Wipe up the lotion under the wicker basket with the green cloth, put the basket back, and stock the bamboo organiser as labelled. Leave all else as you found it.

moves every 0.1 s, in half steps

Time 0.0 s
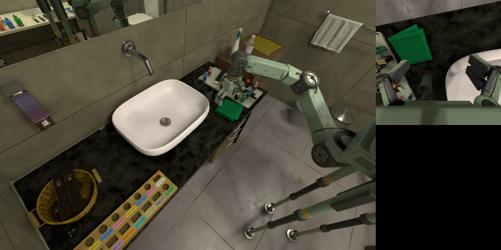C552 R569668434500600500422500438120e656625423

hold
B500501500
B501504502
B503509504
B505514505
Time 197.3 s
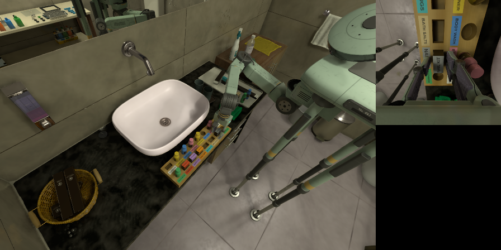C552 R560700399500600500426499567037e592637484

hold
hold
hold
R500484500500500500508
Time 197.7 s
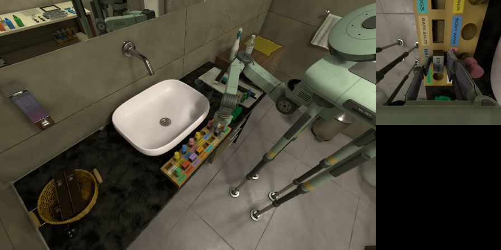C552 R560700399500600500426499567037e592637484

R499464502
R501436507
R508420517
R519426544498498499500
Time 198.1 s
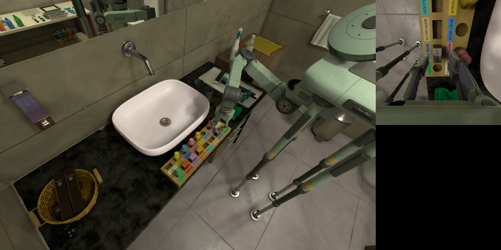C552 R560688401499600500426499567045e595631484

R530448573497496501500e570500557
R536474594496494503500e590524573
R539490600495494502500
R540498603495496502500
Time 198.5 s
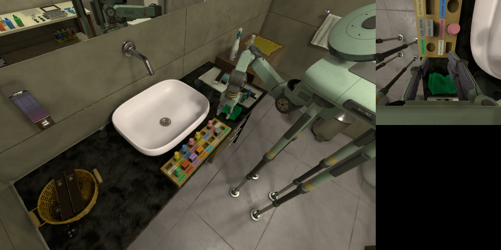C552 R567680419497600497423500564045e613635498

R540500603496496503500
R540498598496496503500e619522542
R542498599497496501500e627506531
R546498599497496501500e629514523
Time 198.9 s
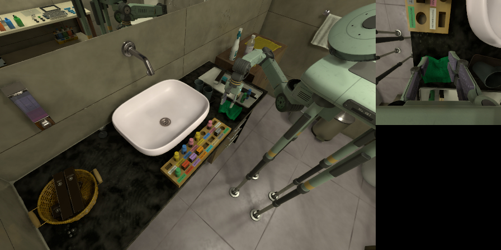C552 R576680441495600493421500562045e640640508

R550498596496494503500e636508511
R555498590495494502500e630516501
R561498588496494503500e627512489
R568498585496496503500e627510478
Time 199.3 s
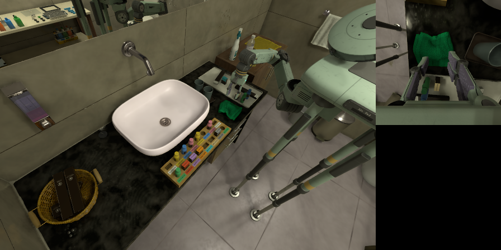C552 R588679461493599489419500558045e668644509

R574496579496496503500e628502467
R580496570496496503500e621502457
R585498564497496501500e615496448
R592500558496496503500e616502437
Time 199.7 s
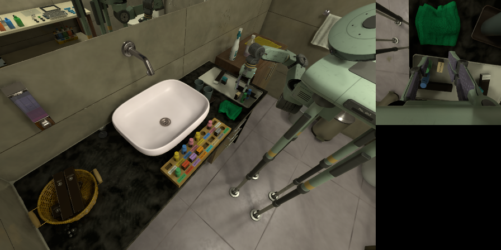C552 R605679477491599486417500556045e696645500

R591502551496496503500e605502432
R591508547496496503500e596500426
R582516543497496501500e580488427
R556524531498496499500e552492449
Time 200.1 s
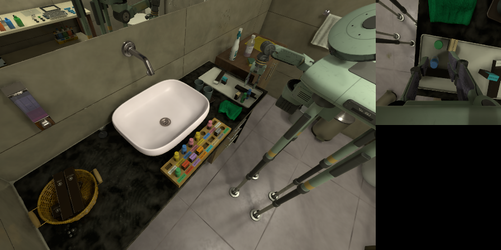C552 R622680486488598483416499554045e717645484

R528526515e524502476
R509518504
R502506501
hold
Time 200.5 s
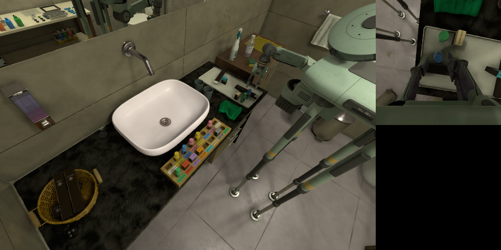C552 R628684489489598482415500553045e720646481

hold
hold
hold
hold
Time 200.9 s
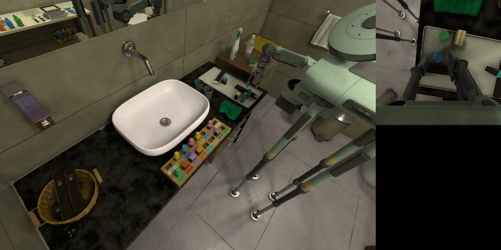C552 R628684489489598483415500553045e720646481

R500518500
R498536499
R498552499
R500560500
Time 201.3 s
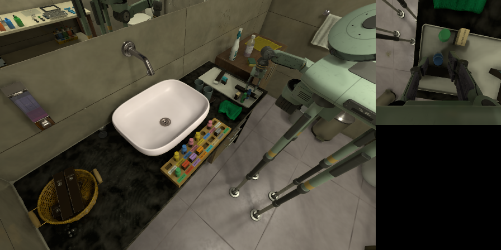C552 R628691489490598482415500553045e721649481

R500554500
R500540500
R500522500
hold
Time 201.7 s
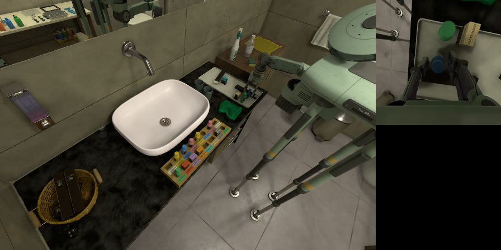C552 R628700489489598482415500553045e721654481

hold
hold
R500500500500500500479
hold
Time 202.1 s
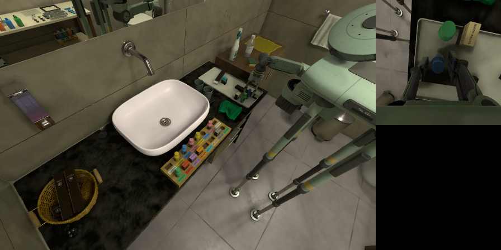C552 R628700489489598483415500553045e721654481

hold
hold
hold
hold
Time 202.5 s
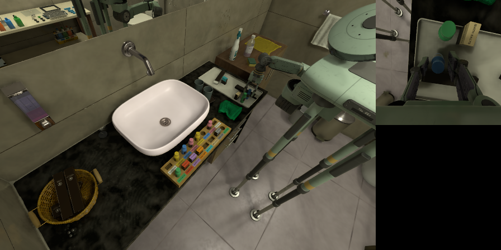C552 R628700489489598483415500553043e721654481

hold
hold
hold
hold
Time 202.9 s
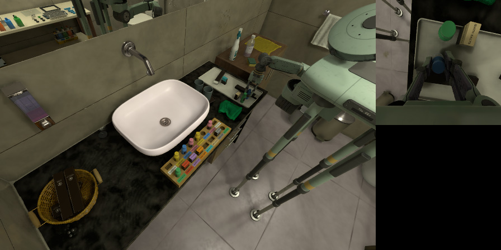C552 R628700489489598483415500553028e721654481

hold
R500500500500500500495
hold
hold
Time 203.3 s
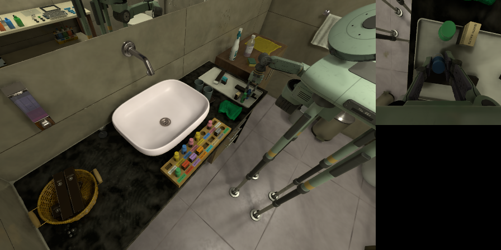C552 R628700489489598483415500553028e721654481

hold
hold
R500484500
R500462500
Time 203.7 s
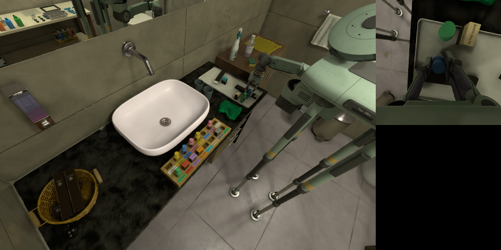C552 R628699489489598483415500553028e721654481

R500434500
R498412499
R486406487500496500500
R471414471497490501500
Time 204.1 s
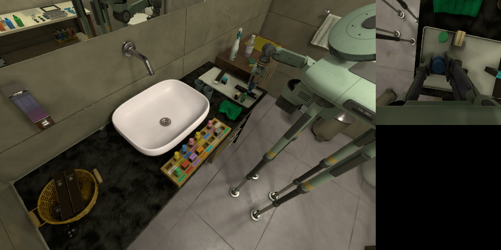C552 R627682488489598483415500552028e719645482

R453442454498478499500
R437470437500468500500e435462549
R426492426500464500500e422466554
R422496422499462502500
